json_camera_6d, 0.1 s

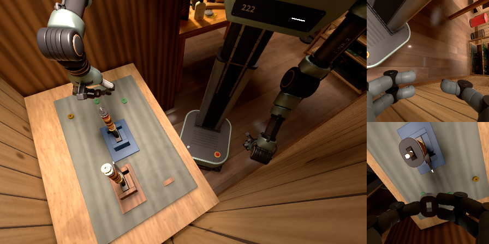R -301 -98 618, -9 34 93, -99 8 -13, 20, tips 0 -18 129, 12 19 130, -12 19 130. L 398 90 959, 29 -21 93, 72 -59 -36, 33, tips 0 26 130, 12 -24 130, -12 -25 130. Base. Camera 1547, 9 -48 -87
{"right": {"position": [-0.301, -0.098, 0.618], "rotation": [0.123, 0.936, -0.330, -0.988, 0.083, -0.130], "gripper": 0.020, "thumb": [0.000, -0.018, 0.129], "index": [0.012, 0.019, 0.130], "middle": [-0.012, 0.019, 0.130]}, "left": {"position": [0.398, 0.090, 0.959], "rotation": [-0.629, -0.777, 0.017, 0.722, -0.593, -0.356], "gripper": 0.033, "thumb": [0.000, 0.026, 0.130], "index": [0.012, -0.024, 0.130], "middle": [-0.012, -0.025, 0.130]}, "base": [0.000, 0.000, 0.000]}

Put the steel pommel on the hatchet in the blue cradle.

{"right": {"position": [-0.292, -0.085, 0.582], "rotation": [0.378, 0.866, -0.328, -0.919, 0.310, -0.243], "gripper": 0.005, "thumb": [0.000, -0.002, 0.120], "index": [0.012, 0.004, 0.122], "middle": [-0.012, 0.004, 0.123]}, "left": {"position": [0.398, 0.090, 0.958], "rotation": [-0.629, -0.777, 0.017, 0.723, -0.593, -0.356], "gripper": 0.033, "thumb": [0.000, 0.026, 0.130], "index": [0.012, -0.024, 0.130], "middle": [-0.012, -0.024, 0.130]}, "base": [0.000, 0.000, 0.000]}
